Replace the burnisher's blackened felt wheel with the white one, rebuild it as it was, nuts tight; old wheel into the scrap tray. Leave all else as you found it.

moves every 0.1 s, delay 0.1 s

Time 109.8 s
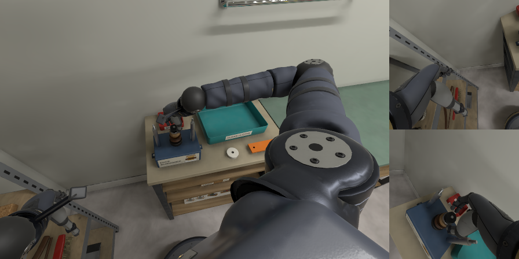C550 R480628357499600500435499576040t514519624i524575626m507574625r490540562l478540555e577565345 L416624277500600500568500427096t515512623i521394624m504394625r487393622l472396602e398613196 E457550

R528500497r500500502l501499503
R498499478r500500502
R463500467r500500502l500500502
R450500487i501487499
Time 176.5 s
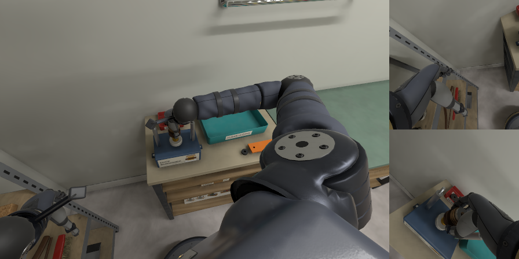C550 R479635356500600500455500589042t516518624i521574625m504575625r487569622l473570610e571577345 L416624277500600500568500427096t515512623i521394624m504394625r487393622l472396602e398613196 E457550

R500517500
R500510500t500517497i499491499m501492498
hold
hold
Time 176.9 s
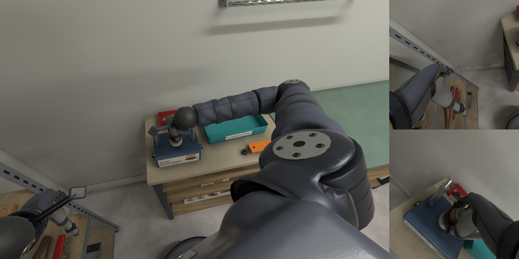C550 R479642356499600500455500589042t515517624i521574625m504575625r487569622l473570610e570580344 L416624277500600500568500427096t515512623i521394624m504394625r487393622l472396602e398613196 E457550

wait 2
R500501500t500511498i499494499m500495499
Rt500503500i500499500m500499500
Rt500499500i500501500m500501500r500501500l500501500
Rt500498500i500503500m500503500r500503500l500503500
Rt500497500i500504500m500504500r500504500l500504500
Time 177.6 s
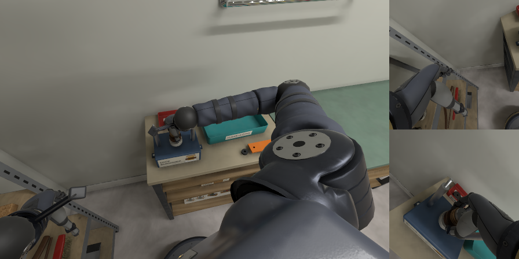C550 R479642356499600500455500589044t515516624i521575626m504576626r487569622l473570610e570580344 L416624277500600500568500427096t515512623i521394624m504394625r487393622l472396602e398613196 E457550

Rt500495500i500506500m500505500r500508500l500508500
Rt500491500i500510500m500509500r500516500l500517500
Rt500493500i500508500
hold
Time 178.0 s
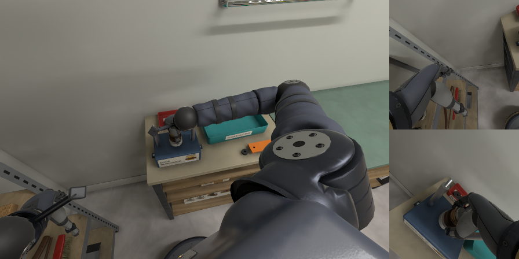C550 R479642356500600500455500589056t515511624i521582626m504582626r487578622l472580610e570580344 L416624277500600500568500427096t515512623i521394624m504394625r487393622l472396602e398613196 E457550

Rt500499500
hold
hold
R500497500
R500491500
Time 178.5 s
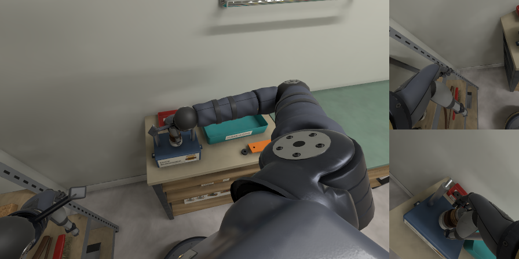C550 R479642356499600500455500589065t515507624i521586626m504587626r487587622l473588610e570580344 L416624277500600500568500427096t515512623i521394624m504394625r487393622l472396602e398613196 E457550

R500483500
R500473499e501487503
R500467499
R500467500
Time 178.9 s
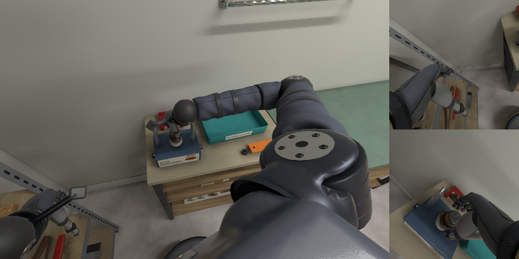C550 R479631356499600500455500589065t515507624i521586626m504587626r487587622l473588610e571575345 L416624277500600500568500427096t515512623i521394624m504394625r487393622l472396602e398613196 E457550

R500472500
R500480500
R500489500
R500495500
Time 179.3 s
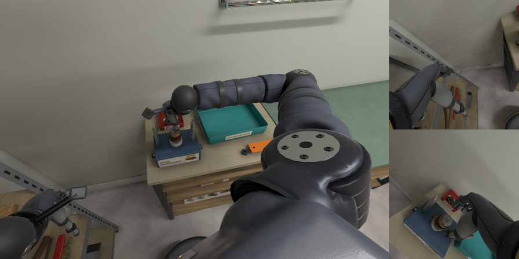C550 R479622356499600500455500589065t515507624i521587626m504587626r487587622l473588610e571573346 L416624277500600500568500427096t515512623i521394624m504394625r487393622l472396602e398613196 E457550

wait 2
R500500500l499503499
Rt500497500i500504500m500502500r500497500
Rt500491500i501511500m501507500r500478493l501491501
Rt500485499i502516499m502514500r501461476l505463493
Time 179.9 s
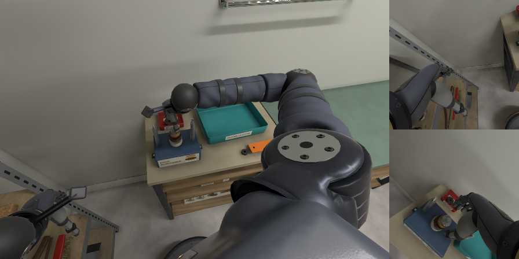C550 R479622356500600500455500589071t515504625i521591626m504589626r487581621l473586610e571572346 L416624277500600500568500427096t515512623i521394624m504394625r487393622l472396602e398613196 E457550

Rt500484499i502515499m502516500r503458453l507451470
Rm502513500r502476455l505463451
Rr502492472l501489459
Rr500499491l499501478
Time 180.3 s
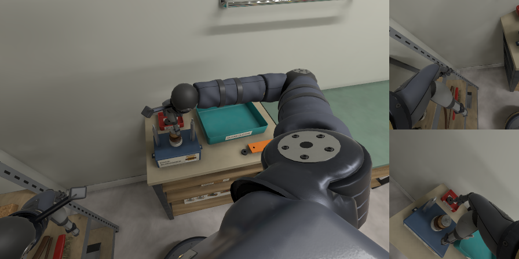C550 R479622356500600500455500589096t515489623i523606624m506605626r490540574l479536573e571572346 L416624277500600500568500427096t515512623i521394624m504394625r487393622l472396602e398613196 E457550

Rr500500498l500501495
Rr500500496l501500497
hold
Rr500500498
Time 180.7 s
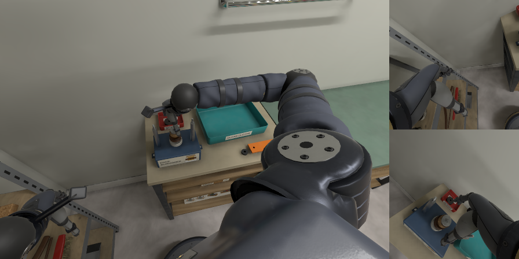C550 R479622356500600500455500589096t515488623i523606624m506607626r490540567l479539560e571572346 L416624277500600500568500427096t515512623i521394624m504394625r487393622l472396602e398613196 E457550

Rr500500499l500500499
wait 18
R501491500t500504501i500497501m500498499
R502481500t500514501i500487501m500490499
R507471499500501500500t500516501i500485501m500488500
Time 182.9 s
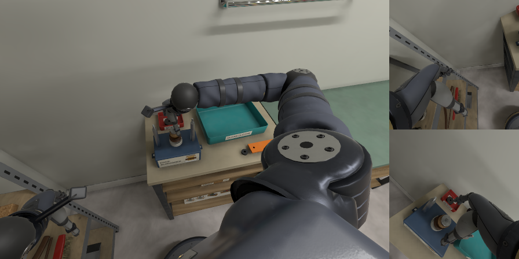C551 R479619356500600500455500589096t515490624i523604625m506605625r490540566l479539560e572571346 L416624277500600500568500427096t515512623i521394624m504394625r487393622l472396602e398613195 E457550

R514465499t500513500i501488500m500488500
R524473499500502500500t500512500i501489500m500488500
R534486500t500514500i500488500m500488500
R542502499500503500500t500508500i500488500m500488500
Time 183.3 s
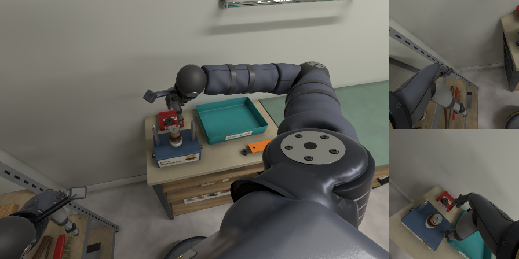C550 R487607356499600500457500590065t515508624i524586626m506589625r490540566l479539560e582564342 L416624277500600500568500427096t515512623i521394624m504394625r487393622l472396602e398613196 E457550

R547514499500503499500t500505500i500495500m500488500
R547523499500503499500t500503500i500495500m500495500
R544528499500504500500m500495500
R541530499500504500500t500503500
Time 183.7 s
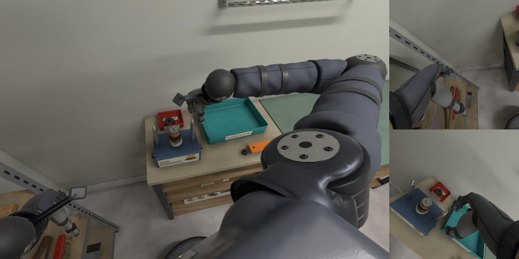C550 R507614356500600500461500592046t515516624i524577626m506578625r490540566l479539560e599552328 L416624277500600500568500427096t515512623i521394624m504394625r487393622l472396602e398613196 E457550

R540532499500504500500t501512498i499493499m500492498r500500499l500500499
R540534499500504500500t500501500i500499500m500499500r500500499l500501500e515482479
R539535499500503500500t500499500i500501500r500501500l500500501
R538535500500503500500r500500501l500500501
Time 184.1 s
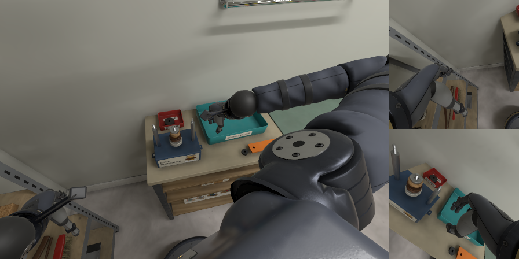C550 R525629355500600500467500594035t515522624i523573625m506573625r490540566l479539559e606544319 L416624277500600500568500427096t515512623i521394624m504394625r487393622l472396602e398613196 E457550

R538536499500504500500
R537537499500504500500
R536537499500503500500
R535537500500503500500
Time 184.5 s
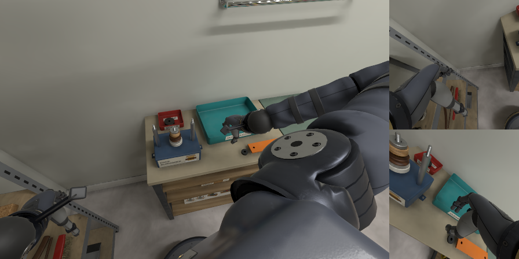C550 R542645355500600500472500596041t515519624i524575625m506575625r490540567l478539560e607542317 L416624277500600500568500427096t515512623i521394624m504394625r487393622l472396602e398613196 E457550

R534537499
R531533499500501499500
R525528500
R517519500500501500500
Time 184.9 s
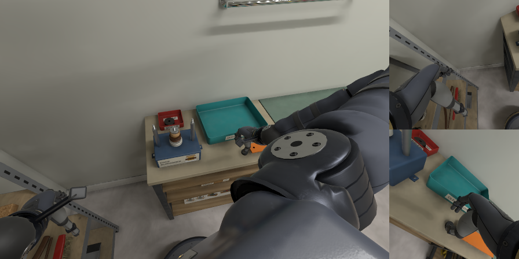C550 R555659355500600500474500597041t515519624i524575625m506575625r490540567l478539560e606545319 L416624277500600500568500427096t515512623i521394624m504394625r488393622l472396602e398613195 E457550

R510512500
R505505500
hold
hold
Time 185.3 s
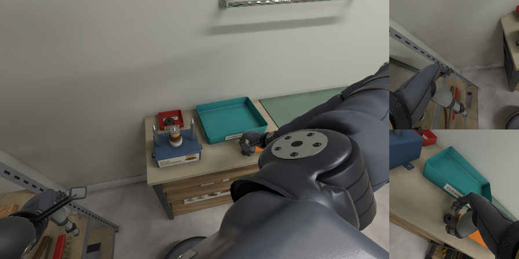C550 R560665355500600500475500597041t515518624i524575625m506575625r490540567l478539560e605548320 L416624277500600500568500427096t515512623i521394624m504394625r487393622l472396602e398613195 E457550

hold
R500500500
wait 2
R500506500
R500511500
R500511500
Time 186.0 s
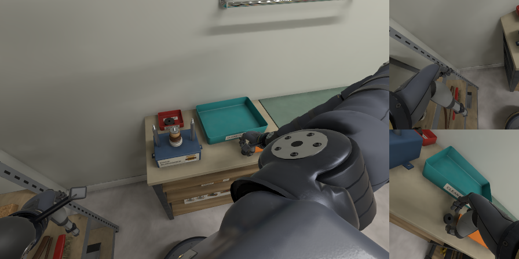C550 R560667355500600500475500597041t515518624i524575625m506575625r490540567l478539560e604550322 L416624277500600500568500427096t515512623i521394624m504394625r487393622l472396602e398613196 E457550

R500508501
R500505500
hold
hold
